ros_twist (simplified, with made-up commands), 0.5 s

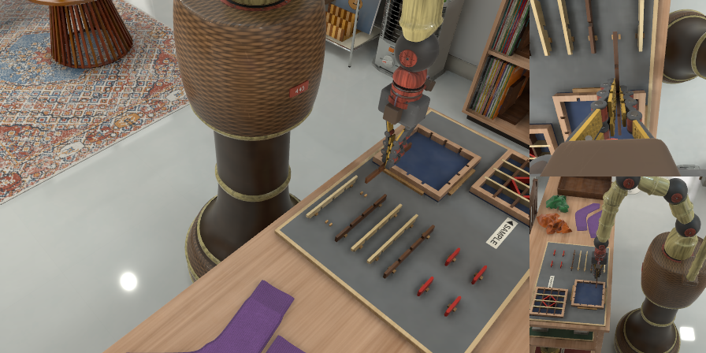R 466 55 79, 1 -1 -100, -100 -9 -1, 5. Base. Camera 918 -680 843, -55 44 -71, 63 78 0

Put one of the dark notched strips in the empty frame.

twist: {linear: {x: -0.018, y: 0.200, z: -0.017}, angular: {x: 0.01, y: 0.00, z: 0.00}}
gripper: {position: 0.000}
cmd_vel: {linear: {x: 0.000, y: 0.000}, angular: {z: 0.000}}
